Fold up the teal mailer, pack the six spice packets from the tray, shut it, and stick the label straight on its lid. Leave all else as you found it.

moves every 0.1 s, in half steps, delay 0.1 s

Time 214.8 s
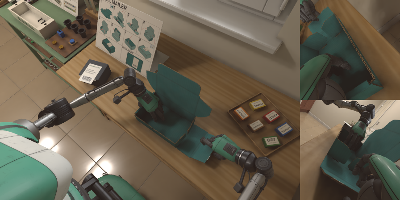C559 R540711311467590529433456560030t516516607i516578608m506544574r490540565l479540559e517678226 L476715356490599508423487562094t509501624i521403626m500381621r488401622l472403606e388681346

hold
R496498502 Lt502500500
R479492520 Lt506499500
R466484533502500502500 Lt509499500
R468468530504500504500
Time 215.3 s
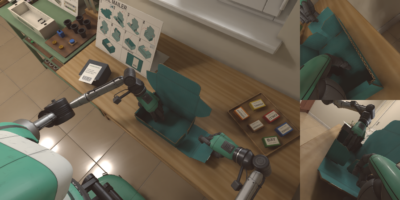C559 R537710313467590529433456560030t516516607i516578608m506544574r490540565l479540559e517679226 L476715356490599508423487562094t512501624i521403626m500381621r488401622l472403606e388681346

R474454522507500508500 Lt497500500
R475446520511500511500 Lt493500500
R473448520513500513500 Lt492500500
R470454524511500513500
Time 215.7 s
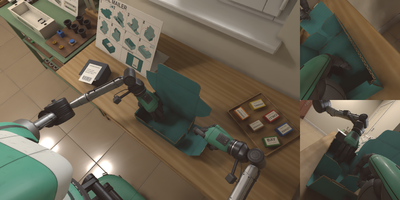C559 R531700319462586535436448557030t516516607i516578608m506544574r490540565l479540559e516680227 L476715356491599508423487562094t510501624i521403626m500381621r488401622l472403606e388681346

R466458529511500513500 Lt500501500
R460464531509500511500 Lt504501500
R456470533507500508500 Lt507501500
R453476538t501501500 Lt508500500i500499500
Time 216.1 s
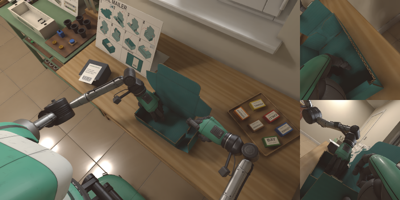C559 R523691325455579541441439553030t516516607i516578608m506544574r490540565l479540559e514682230 L476715356491599508423487562095t511502624i521403626m500381621r488401622l472403606e388681346

R453482540 Lt503499500
R451488540e493502517 Lt495499500
R462490529 Lt492499500
R509490491
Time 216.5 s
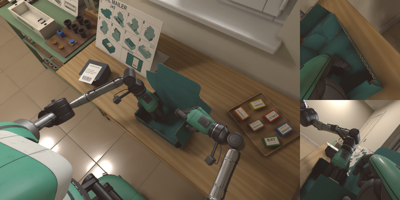C559 R513688334454579541441439552029t517516607i516578608m506544574r490540565l479540559e511683234 L476715356490599508423487562094t513502624i521403626m500381621r488401622l472403606e388681346

R557494454 Lt497500500
R578508438t499500500
R578520438
R574520438498498498500 Lt503499500
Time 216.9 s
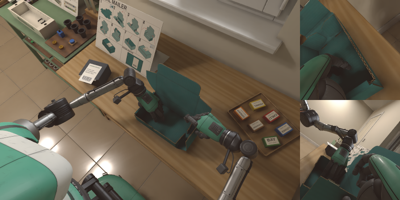C559 R524688324454579541441438552029t516517607i516578608m506544574r490540566l479540559e514681230 L476715356490599508423487562095t508502624i521403626m500381621r488401622l472403606e388681346

R568508445494498494500 Lt507499500
R543478465491500491500 Lt509498500
R519454483487500487500 Lt502500500
R507448487485498483500 Lt495500500
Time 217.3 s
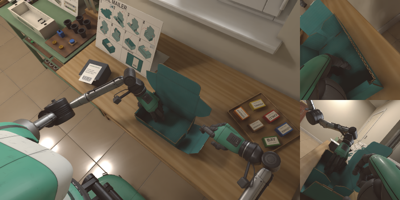C559 R536687315458582538438443555029t516517607i516578608m506544574r490540566l479540559e518677227 L476715356490599508423487562093t515500624i521403626m500381621r488401622l472403606e388681346

R510454479485498481500 Lt492501500
R531472456485496481500
R546488440487494483500
R533496459491496491500
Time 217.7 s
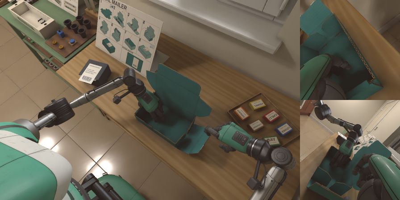C559 R541679307469591527430459559029t516517607i516578608m506544574r490540566l479540559e522671225 L476715356491599508423487562095t508502624i521402626m500381621r488401622l472403606e388681346

R511498487 Lt502499500
Lt506499500
Lt509499500
R500500500 Lt502500500
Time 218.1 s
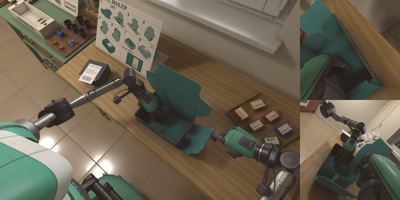C559 R544679304471593524429463559029t516517607i516578608m506544574r490540566l479540559e524668223 L476715356491599508423487562094t512501624i521402626m500381621r488401622l472403606e388681346

Lt496500500
Rt501499501i500501502m500500501 Lt493501500
Rt502494509i500507511m499501514r500500503l500499501 Lt495500500
Rt502485515i502518516m498515536r499503528l501497516
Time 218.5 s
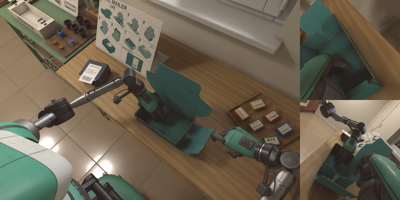C559 R544679304471593524429462559030t516516608i516579609m506544575r490540566l479540559e524668223 L476715356490599508423487562095t509501624i521402626m500381621r488401622l472403606e388681346

Rt499477514i504522513m498547547r496530552l499511540
Rt497479507i505518505m499558535r495561550l493545546
Rt499486502m500546515r496563527l492565526
Rt499494500i502503500m500522501r501535505l492553503 Lt503500500
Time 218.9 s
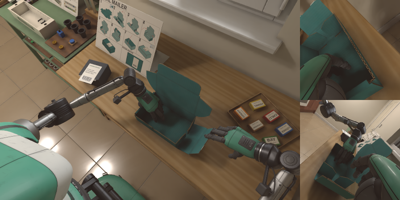C559 R544679304471593524429463559091t515492623i520604624m504592626r486581623l475564608e524668223 L476715356490599508423487562094t508501624i521402626m500381621r488401622l472403606e388681346

Rt500498500m500508499r502515498l500522495 Lt506501500
Rt499501500i500498500m500501499r502503499l501504498 Lt501500500
R502506498t500506501i500490501m500494500r500497499l502490504 L500502500t498500500
R508514493502500504500t500512501i500487501m500488500r500490499l500490504 L500506500t496500500
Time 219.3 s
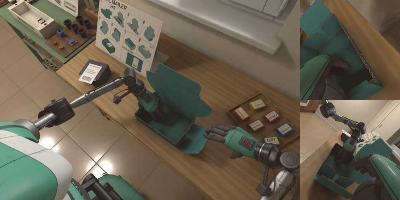C559 R544679304471593524429462559096t515488623i521604625m504605625r488605622l472600605e524668223 L476715356490599508423487562095t511502624i521402626m500381621r488401622l472403606e388681346

R511520491504500506500t500514501i500486500m500487500r500489500l500492503 L500510500
R513522491504500504500i500489500m500488500r500488500l499497501 L498512500
R513522491502500504500i500495500m500495500r500495500 L498514500t501499500
R513522491502500504500t500503498i500497500m500495500r500495500e502500494 Lt505499500
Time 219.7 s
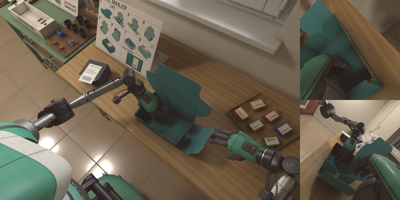C559 R546683302469591527430459558069t515504625i521587625m504589625r487590622l473586610e523669223 L476715356492599508423489562095t508502624i521402626m500381621r488401622l472403606e387681346

R512524493504500506500t500501500i500496500r500497500e502500496 Lt508499500
R510524495504500506500t501515500i500490500m500493500l500503499 Lt508500499
R502532502507500508500t500503500i500499500m500499500r500498500 Lt499500500
R491542509509500511500t500516499i500495500m500496500 Lt494501500
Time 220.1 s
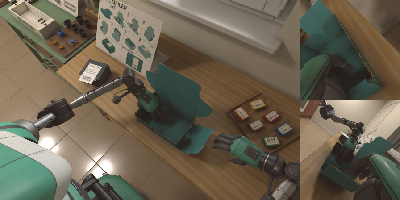C559 R548688300465589530431454556056t516511625i521580625m504584625r488587622l473585610e523670222 L476715356492599507423489563094t516501624i521402626m500381621r488401622l472403606e387681346

R483548515509500513500t499495500i500506500m500502500l500501499 Lt492500500
R481550517511500513500 Lt496500500
R474536524511500513500i500505500l500501500 Lt500498501
R464510531511500513500l500501500 Lt504498501
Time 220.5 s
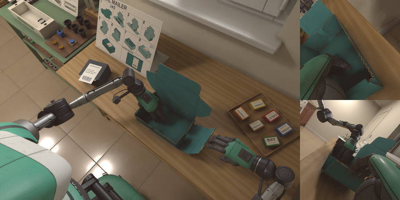C559 R544698304456582536437443552060t515510625i521585625m504585625r488586622l474583611e520675224 L476715356492599507423489563095t509502624i521402626m500381621r488401622l472403606e387681346

R459488535509500513500 Lt506497501
R457480537509500511500l499502499 Lt508498500
R457484537509500509500 Lt507499499
R455488538509500509500
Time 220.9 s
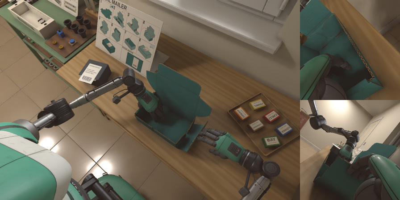C559 R534696312449575542442434548062t515508625i521585625m504585625r488586622l473584611e516679226 L476715356492599507423489563093t516499625i522402626m500381621r488401622l472403606e387681346

R455492538507500510500l500501500 Lt498504500
R455496539505500508500l499505498 Lt497504501
R455502539504500506500i500501500
R455508538e485514509 Lt499500500
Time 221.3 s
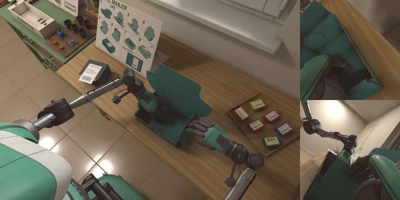C559 R524694320445570545446429545062t515508625i521585625m504585625r488586622l473584611e512684229 L476715356492599507423489563096t516503624i522402626m500381621r488401622l472403606e387681346

R457516537498500498500l500501500e488510507 Lt500498500
R459524535491500489500i500501500 Lt500497500
R468534528480500475500 Lt501497500
R479538518471500464500l500502499 Lt501498499
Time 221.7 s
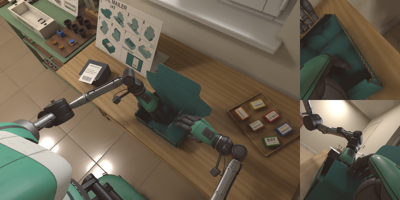C559 R515698328448575542442434547063t515508625i521586625m504586625r488586622l473585610e509686231 L476715356492599507423489563094t516501625i521402626m500381621r488401622l472403606e387681346

R491530509476502470500 Lt500500499
R498514504489502485500 Lt499502500
Rl500501500
R502502502l499500500
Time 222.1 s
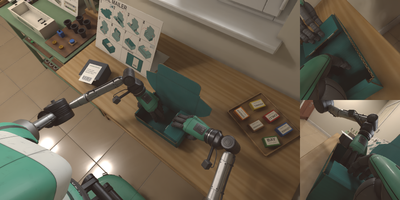C559 R513704329463587531433451556063t515508625i521586625m504586625r488586622l474583611e511684231 L476715356492599507423489563095t516501624i521402626m500381621r488401622l472403606e387681346

Rt500499499i500499500l499506498 Lt500501500
R498504504498500498500t500504500i500495500r500495500l499502499
R496504506493498492500l499500499
R496506506491498489500t500505500i500501500r500495500l500496500
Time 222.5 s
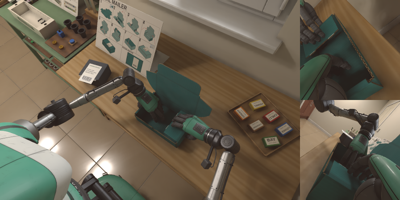C559 R513704329464588530432453556061t515509624i521584625m504586625r488584622l473586610e511684231 L476715356492599507423489563096t515503624i521402626m500381621r488401622l472403606e387681346

R496508506491500489500t500501500i500499500r500497500l500496500
R498510504491500491500t500507500i500496500m500498500
R498512502491500489500l500498500
R500512502491500491500t500507500i500495500m500498500r500499500
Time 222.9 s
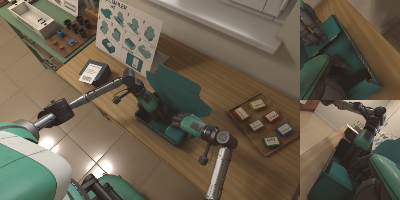C559 R513705330471593524428462558057t515512625i521583625m504585625r488580622l473582610e512683233 L476715356492599507423489563096t516503624i521402626m500381621r488401622l472403606e387681346

R500512502493500492500t501506499i500495500m500498500l500498500
R500514500493500492500i500495500m500497500r500499500
R502514500493500492500t500505500i500495500l500498500
R502512500493500492500t500505500i500494500m500497500r500499500l500497500
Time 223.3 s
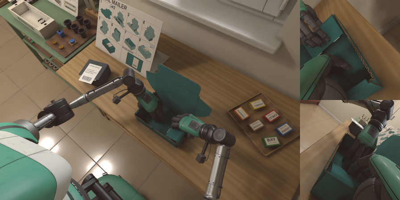C559 R513707329477596519426470560050t515515624i521580625m504582625r488579622l473580610e513682233 L476715356492599507423489563096t516503624i521402626m500381621r488401622l472403606e387681346

R504512500493500492500t500506500
R504512498496500494500i500495500m500497500r500499500l500497500
R504512498496500496500t500506500i500495500m500497500l500497500
R504510498496500496500i500495499r500499500
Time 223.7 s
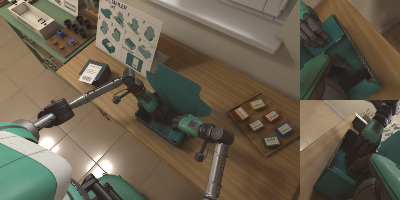C559 R514709329482597515425476561043t515519624i521576625m504579625r488578622l473576610e514681233 L476715356492599507423489563096t516503624i521402626m500381621r488401622l472403606e387681346

R506508498t500505499i500495499m500497499l500497500
R506508498498500496500t500506499i500494499m500497499r500499500l500497500
R506508498496500496500t500506499i500494500m500497500r500499500
R506506498t500505499i500493499m500497500r500498500
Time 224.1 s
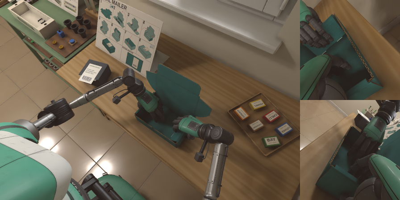C559 R515710328485598513424480562035t515524624i521573625m504575624r488577622l472573610e514681233 L476715356492599507423489563096t516503624i521402626m500381621r488401622l472403606e387681346

R506506498t501506499i499493499m500497500l500498500
R506504496t501507499i499492499m500497500r500498500l500497500
R506504496t501507499i500492499m500497500r500498499
R506502498t500507499i500491499m500496500r500498499l500498500
